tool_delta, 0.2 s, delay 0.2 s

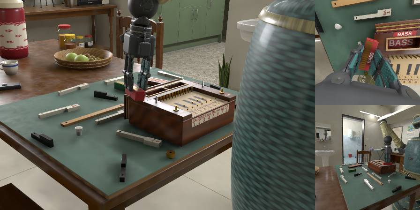R -56 338 1038, -8 99 -7, 91 11 40, 29. Base. Camera 508, 1 36 93, 100 -3 0

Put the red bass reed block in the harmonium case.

R532551475507510595494 B500500500
